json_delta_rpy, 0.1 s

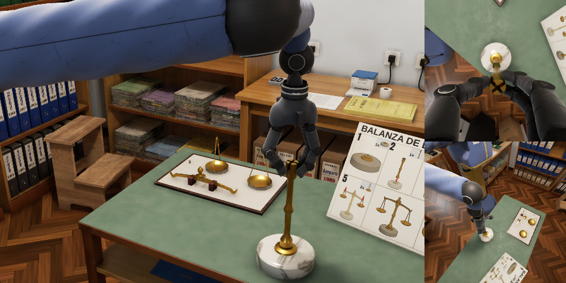R 756 -567 1130, -2 -3 -100, 77 -63 0, 19, tips 0 -21 175, 15 21 178, -15 21 177. Base. Camera -166 -1076 1670, 71 57 -41, 63 -78 0

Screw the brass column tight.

{"arm": {"grip": 0.15, "thumb": {"thumb_x": 0.0, "thumb_y": -1.1, "thumb_z": 0.1}, "index": {"index_x": 0.0, "index_y": 1.3, "index_z": 0.0}, "middle": {"middle_x": 0.0, "middle_y": 1.2, "middle_z": 0.1}}}
